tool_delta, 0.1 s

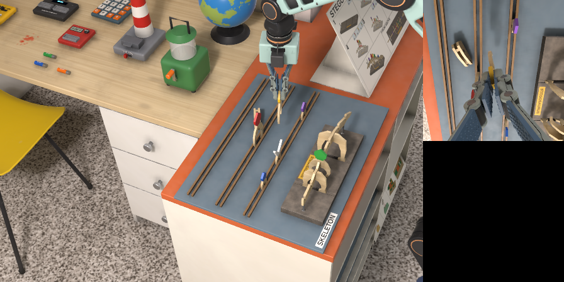R 84 1119 1212, 0 100 0, 98 0 -19, 5. Base. Camera 1277, -7 73 68, 100 9 0

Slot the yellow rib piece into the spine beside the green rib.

R480516487499500483495 B500500500
